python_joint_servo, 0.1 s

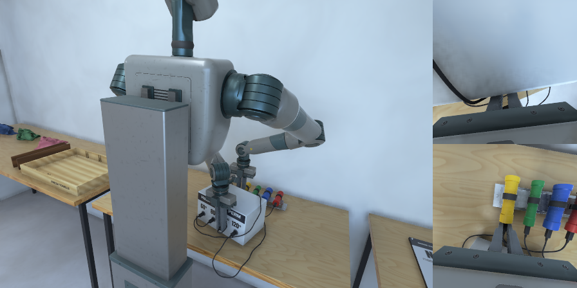R joints 67 19 -110 93 -116 66 -97, 510 -56 56, 0 0 -100, 1 -100 0, 11. L joints 58 -4 -125 115 -137 76 -59, 218 -84 55, 1 -7 -100, -23 -97 7, 11. Torso joints 925. Base. Camera -581 -436 739, 84 42 -33, 46 -89 5
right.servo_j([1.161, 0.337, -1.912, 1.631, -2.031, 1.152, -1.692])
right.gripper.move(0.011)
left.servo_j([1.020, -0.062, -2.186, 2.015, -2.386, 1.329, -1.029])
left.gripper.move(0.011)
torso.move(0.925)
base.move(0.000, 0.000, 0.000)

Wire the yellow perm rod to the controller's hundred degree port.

right.servo_j([1.164, 0.329, -1.910, 1.598, -2.040, 1.140, -1.710])
right.gripper.move(0.000)
left.servo_j([1.033, -0.058, -2.181, 1.997, -2.398, 1.320, -1.043])
left.gripper.move(0.000)
